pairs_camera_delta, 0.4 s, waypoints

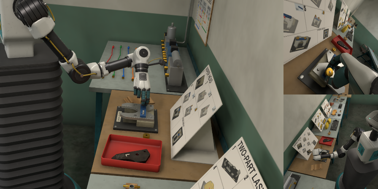R 10 33 1548, -8 90 42, 12 43 -89, 23, tips 13 27 124, 24 65 125, 6 64 125, -10 42 56, -22 42 51. Base. Camera 764, 9 -90 -42

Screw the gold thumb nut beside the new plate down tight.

position x=+0 y=-1 z=+0 rotation rx=+3.7 ry=-41.1 rz=-19.3 grip=+16 thumb thumb_x=+3 thumb_y=-7 thumb_z=+0 index index_x=+0 index_y=+8 index_z=+0 middle middle_x=+0 middle_y=+10 middle_z=+0 ring ring_x=+0 ring_y=-2 ring_z=+4 little little_x=+0 little_y=-1 little_z=+3 | base forward=+0 left=+0 turn_left=+0.0
